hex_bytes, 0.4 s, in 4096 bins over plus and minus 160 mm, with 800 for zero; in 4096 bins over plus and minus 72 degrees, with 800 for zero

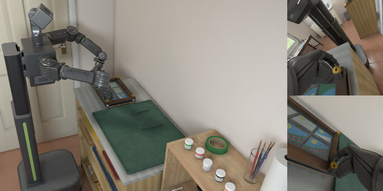R -190 1103 1715, 0 100 0, 98 0 19, 20, tips 14 23 105, 20 54 106, 6 56 106, -9 36 47, -18 35 42. L -328 1103 1992, 0 100 0, 59 0 81, 19, tips 12 -23 104, 20 -54 105, 5 -56 105, -8 -36 47, -18 -35 43. Base. Camera 2000, 3 52 85, 100 -6 0

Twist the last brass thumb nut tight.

8047F480A80C804335A207F87B78068058717FA8008448028027FE80F8008008007E97F78008077FD35BAC28068338068057C78048007C5804800800800800800800800800800
